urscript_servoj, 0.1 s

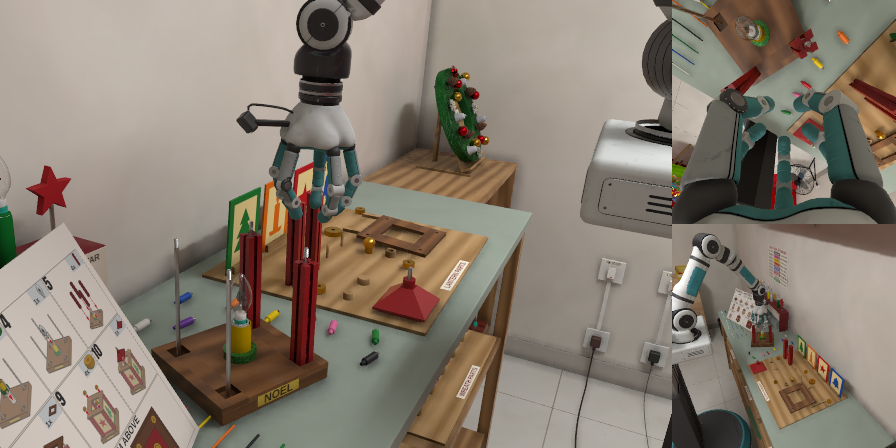R joints -22 28 111 2 40 128, 523 191 233, 1 2 -100, -30 -95 -2, 48, tips 0 -32 146, 30 -10 146, 19 26 147, -19 26 147, -31 -10 147. Torso joints 805. Base. Camera 145 988 526, 37 -87 -34, -91 -41 6
servoj([-0.3792, 0.4896, 1.9378, 0.0287, 0.6973, 2.2289])
rq_move(178)
set_thumb([0.000, -0.032, 0.146])
set_index([0.030, -0.010, 0.146])
set_middle([0.019, 0.026, 0.147])
set_ring([-0.019, 0.026, 0.147])
set_little([-0.031, -0.010, 0.147])
set_torso([0.805])
set_base([0.000, 0.000, 0.0000])

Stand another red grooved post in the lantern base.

servoj([-0.2555, 0.5207, 1.9034, 0.0226, 0.7124, 2.0401])
rq_move(177)
set_thumb([0.000, -0.033, 0.147])
